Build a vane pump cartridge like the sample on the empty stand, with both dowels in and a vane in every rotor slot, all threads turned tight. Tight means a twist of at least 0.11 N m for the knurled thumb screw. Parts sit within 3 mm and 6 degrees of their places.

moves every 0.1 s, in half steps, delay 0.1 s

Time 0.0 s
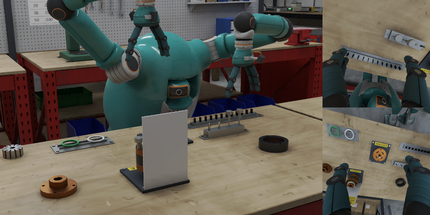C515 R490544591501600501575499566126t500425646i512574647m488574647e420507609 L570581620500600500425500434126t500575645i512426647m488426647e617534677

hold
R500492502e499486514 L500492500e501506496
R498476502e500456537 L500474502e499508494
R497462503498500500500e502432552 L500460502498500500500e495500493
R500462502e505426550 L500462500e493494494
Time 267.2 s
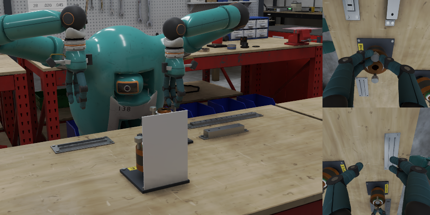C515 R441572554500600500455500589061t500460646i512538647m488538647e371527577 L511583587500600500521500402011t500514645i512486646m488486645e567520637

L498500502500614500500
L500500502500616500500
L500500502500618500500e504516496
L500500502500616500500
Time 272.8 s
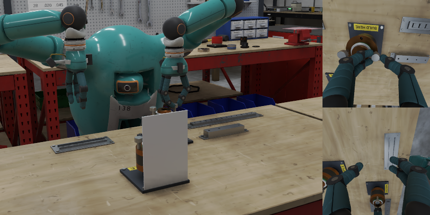C515 R441572554500600500455500589061t500460646i512538647m488538647e371526577 L511583588500600500588500547013t500515645i512486647m488485647e562508640

L500500500500546500500
L500500498500588500500i500513495m500512495
L500500498500606500500
L498500498500610500500t500482492i500514495m500513495e508520494
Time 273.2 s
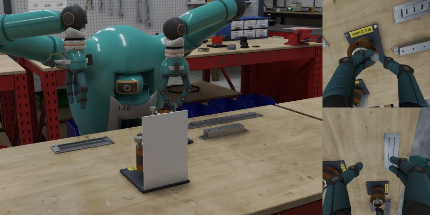C515 R441572554500600500455500589061t500460646i512538647m488538647e371526577 L511583588500600500600500495010t500514645i512487646m488486646e564512639

L498500498500610500500t500480490i500516494m500514494
L498500500500610500500t500478489i500517493m500516493
L498500500500610500500t500477488i500518492m500517493
L498500500500612500500
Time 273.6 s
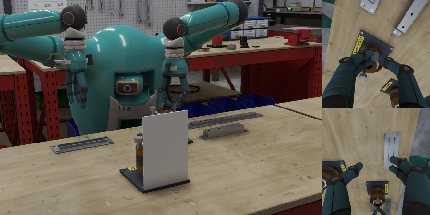C515 R441572554500600500455500589061t500460646i512538647m488538647e371527577 L511583588500600500565500424010t500514645i512487646m488487646e566517638

L498500500500610500500
L498500502500610500500e504514496
L498500502500610500500
L500500502500610498500
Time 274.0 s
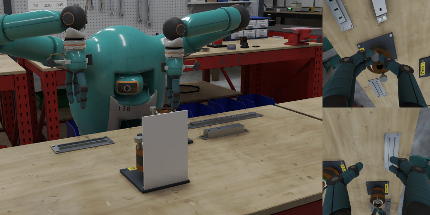C515 R441572554500600500455500589061t500460646i512538647m488538647e371526577 L510583587500600500490500401010t500514645i512487646m488487646e567521636

L500500502500612500500
L500500502500612500500
L500500502500610500500
L502500502500604500500e504514498
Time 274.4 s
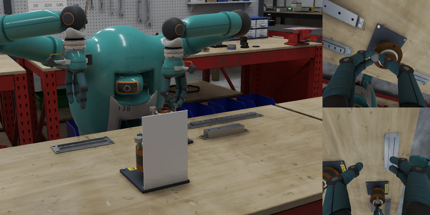C515 R441572554500600500455500589061t500460646i512538647m488538647e371527577 L510583588500600500420500440010t500514645i512487646m488487646e568526635

L502500502500584500500
L502500502500560500500
L502500502500548498500
L502500502500546500500
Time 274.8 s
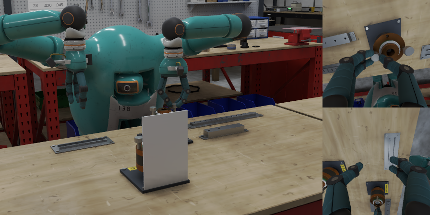C515 R440572554500600500455500589061t500460646i512538647m488538647e371526577 L510583588500600500401500487010t500514645i512487646m488487646e569528635

L502500502500544500500
L502500502500544500500
L502500500500546500500
L504500500500546500500
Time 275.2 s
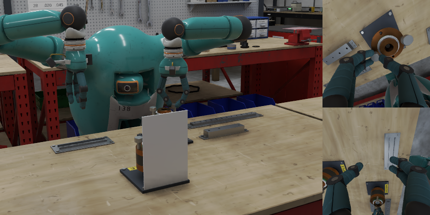C515 R441572554500600500455500589061t500460646i512538647m488538647e371526577 L510583588500600500402500521009t500514645i512487646m488487646e569530634

L504500500500544500500
L502500500500544500500
L502500500500546500500e500500500
L502500500500546500500
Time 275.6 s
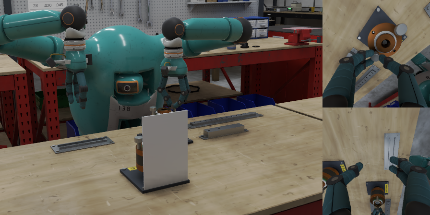C515 R441572554500600500455500589061t500460646i512538647m488538647e371526577 L510584588500600500415500552009t500514645i512487646m488487646e569532634

L502500500500546498500
L502500500500544500500
L504500500500544500500
L504500500500546500500t500479490i500516493m500515493
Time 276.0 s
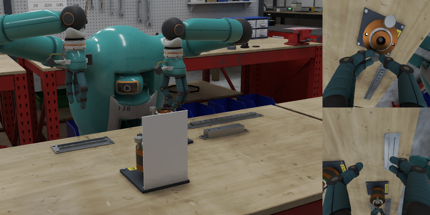C515 R441572554500600500455500589061t500460646i512538647m488538647e371526577 L510583588500600500437500577009t500514645i512487646m488487646e569533634

L502500500500546500500t500478489i500517493
L502500500500544500500t500477488i500518492m500516492
L502500500500546500500
L502500500500546500500
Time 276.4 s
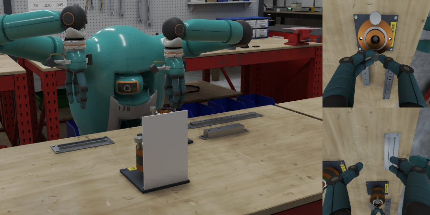C515 R441572554500600500455500589061t500460646i512538647m488538647e371526577 L510584589500600500467500594009t500514645i512487646m488487646e570534634

L502500500500544500500
L502500498500544500500
L502500498500546500500e500500500
L502500498500546500500
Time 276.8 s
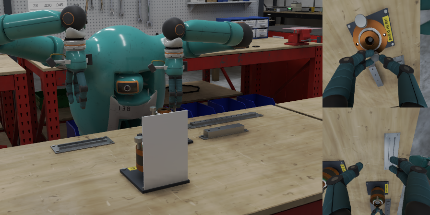C515 R441572554500600500455500589061t500460646i512538647m488538647e371526577 L510584589500600500500500600009t500514645i512487646m488487646e570536633

L502500498500546500500
L502500498500546500500
L502500498500546500500
L502500498500546498500
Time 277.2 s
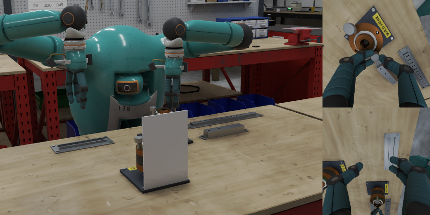C515 R441572554500600500455500589061t500460646i512538647m488538647e371526577 L510584589500600500533500594009t500514645i512487646m488487646e570537633

L500500498500546498500
L500500498500544500500
L502500500500544502500
L500498500500542500500
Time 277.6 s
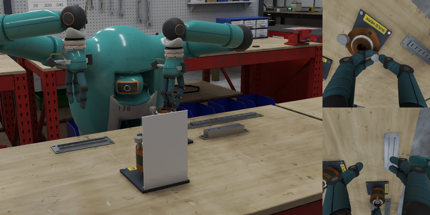C515 R441572554500600500455500589061t500460646i512538647m488538647e371526577 L511584589500600500562500578009t500514645i512487646m488487646e570538633

L500498498500528500500
hold
hold
Lt500483492i500514494m500512495
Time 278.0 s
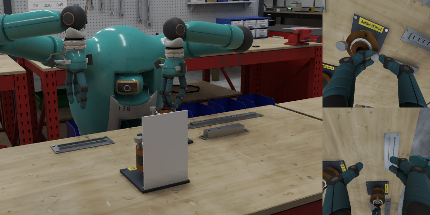C515 R441572554500600500455500589061t500460646i512538647m488538647e371526577 L511584588500600500571500570010t500514645i512487646m488487646e570539633

L500500500t500494498i500505499m500504499
Lt500501500i500499500m500499500
Lt500502500i500498500m500498500
L500500500t500503500i500497500m500497500
Lt500503500i500497500m500497500
Lm500497500
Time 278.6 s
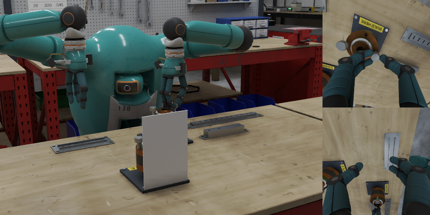C515 R441572554500600500455500589061t500460646i512538647m488538647e371526577 L511583588500600500571500570016t500517645i512484647m488484646e570539633

Li500498500
Lt500501500i500498500
Lt500501500
L500500500500494500500t500501500m500499500
L500500500500456500500t500501500
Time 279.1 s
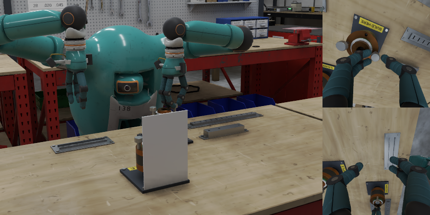C515 R441572554500600500455500589061t500460646i512538647m488538647e371526577 L511583588500600500570500571021t500520646i512481647m488481646e570539633

L500498500500416500500e500482504
L498498500500396498500
L498500500500392500500
L498500500500392500500
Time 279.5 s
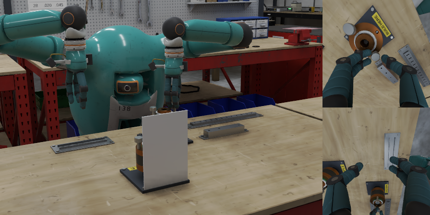C515 R441572554500600500455500589061t500460646i512538647m488538647e371526577 L510583588500600500508500600022t500520646i512481647m488481646e570535633

L500500500500392500500
L498500500500392500500e498480504
L498500500500392500500
L500498500500392500500
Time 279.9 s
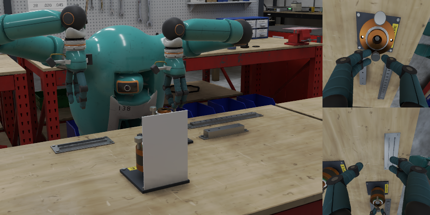C515 R441572554500600500455500589061t500460646i512538647m488538647e371526577 L510583588500600500434500575022t500520646i512481647m488481646e569532634

L500502498500392500500
L500500498500392500500
L498498498500394500500e498482504
L500500498500392498500
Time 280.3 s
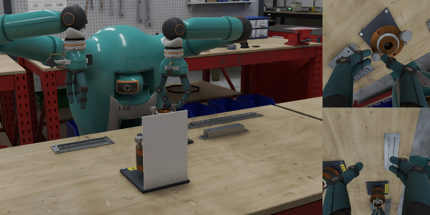C515 R441572554500600500455500589061t500460646i512538647m488538647e371526577 L510583588500600500400500505022t500520646i512481647m488481646e569529634

L500500500500392498500
L500498500498394500500
L502500498498394500500t500496500i500504500m500503500e496480504
L502500498500392500500t500495500i500505500m500504500
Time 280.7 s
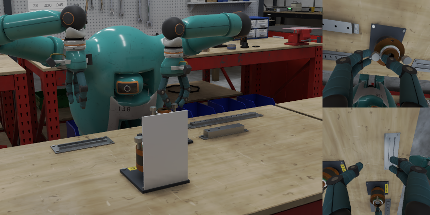C515 R441572554500600500455500589061t500460646i512538647m488538647e371526577 L510583588500600500427500432021t500520646i512482647m488481646e568526635

L500500498500398500500t500495500i500505500
L500502500500436500500t500495500i500505500m500504501
Lt500500499i500505500m500504501
Lt500498499i500502499m500501499
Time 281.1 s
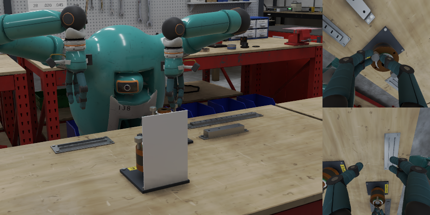C515 R441572554500600500455500589061t500460646i512538647m488538647e371526577 L510583588500600500467500406014t500516646i512486647m488485647e568523636

Lt500489496i500508497m500506497
L500500500500504500500t500480491i500513494m500512494
L500500500502518500500t500475487i500518491m500517492
L500500502502536500500t500479489i500516492m500515493e502500502
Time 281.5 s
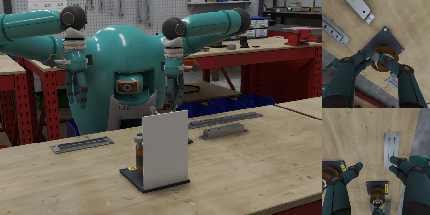C515 R441572554500600500455500589061t500460646i512538647m488538647e371526577 L510583587500600500462500408010t500514645i512487646m488486646e568524636

L500500502500544500500t500478489i500517492m500516493
L500500502500544500500t500477488i500518492
L500500502500534500500
L500500502500524500500
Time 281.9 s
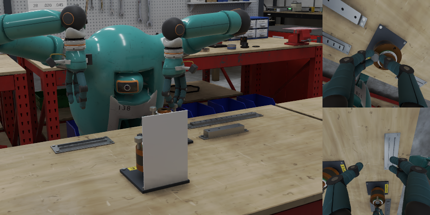C515 R441572554500600500455500589061t500460646i512538647m488538647e371526577 L510583588500600500437500422009t500514645i512488646m488487645e568525635

L500500502500518500500
L500500502500516500500
L500500502500516500500
L500500502500516500500
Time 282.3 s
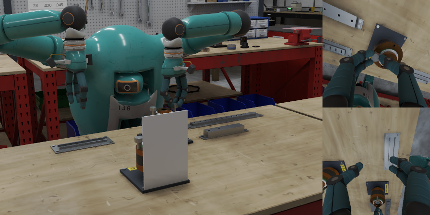C515 R441572554500600500455500589061t500460646i512538647m488538647e371526577 L510583588500600500428500430009t500514645i512488646m488487645e568525635

L500500502500516500500
L500500502500516500500
L500500502500518500500
L500500502500518500500
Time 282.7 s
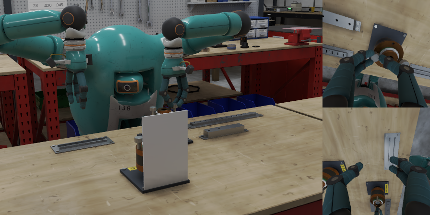C515 R441572554500600500455500589061t500460646i512538647m488538647e371526577 L510583588500600500421500439009t500514645i512488646m488487645e568526635

L500500502500516500500
L500500502500516500500
L500500500500500500500
hold
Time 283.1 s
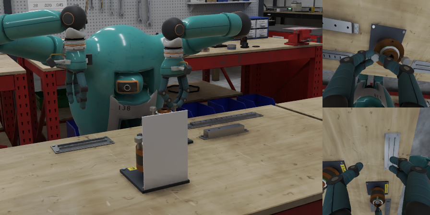C515 R441572554500600500455500589061t500460646i512538647m488538647e371526577 L510584588500600500417500444009t500514645i512488646m488487646e568526635

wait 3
Lt500478489i500517492
Lt500489496i500508497m500508497
Lt500501500i500500501m500500501
Lt500502500i500498500m500498500
Lt500502500i500498500m500497500
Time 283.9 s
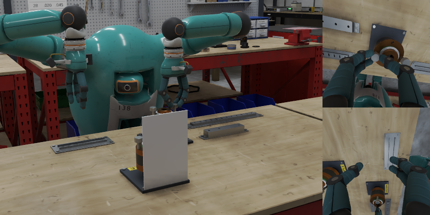C515 R441572554500600500455500589061t500460646i512538647m488538647e371526577 L510583588500600500418500443013t500516645i512487647m488485646e568526635

Lt500503499i500496499m500497499
Lt500505500i500493500m500495500
Lm500495500
Lt500502500i500497500m500499500
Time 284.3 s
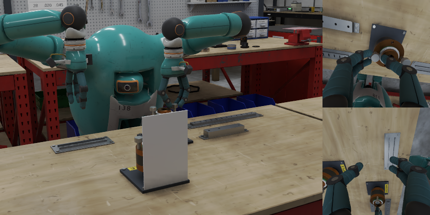C515 R441572554500600500455500589061t500460646i512538647m488538647e371526577 L510584588500600500418500443023t500521645i512481646m488480646e568526635

L502486502t500509500i500491500m500492500
L506468504t500516500i500485500m500485500
L530458517
L567462536t500508500m500491500
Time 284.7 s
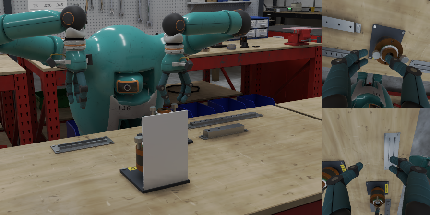C515 R440572554500600500455500589061t500460646i512538647m488538647e371526577 L512578589500600500418500443049t500534645i512468647m488468646e570524638

L593470551
L602480557
L604486559i500499500e563498592
L606490559e557500598
